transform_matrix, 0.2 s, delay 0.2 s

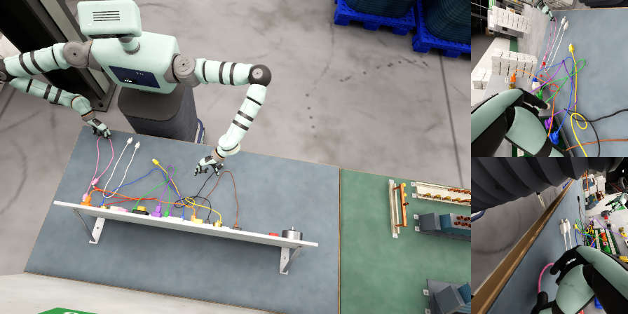R 283 -223 6, 49 -11 -86, 20 98 0, 19, tips 13 18 91, 14 62 91, 6 36 62. L 436 369 172, 50 8 -86, -17 99 0, 61, tips 13 10 103, 12 -89 104, 5 -37 62. Base. Camera 760 481 1290, -36 0 -93, -15 99 6
right matrix: -0.847 0.205 0.491 0.283 0.175 0.979 -0.105 -0.223 -0.502 -0.003 -0.865 0.006; gripper: 0.019; thumb: 0.013 0.018 0.091; index: 0.014 0.062 0.091; middle: 0.006 0.036 0.062
left matrix: -0.852 -0.169 0.496 0.436 -0.148 0.986 0.081 0.369 -0.502 -0.004 -0.865 0.172; gripper: 0.061; thumb: 0.013 0.010 0.103; index: 0.012 -0.089 0.104; middle: 0.005 -0.037 0.062
base: 0.000 0.000 0.000

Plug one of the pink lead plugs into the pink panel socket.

right matrix: -0.855 0.163 0.493 0.349 0.139 0.987 -0.084 -0.219 -0.500 -0.004 -0.866 0.041
left matrix: -0.852 -0.169 0.496 0.435 -0.148 0.986 0.081 0.369 -0.502 -0.005 -0.865 0.172; gripper: 0.060; thumb: 0.012 0.011 0.103
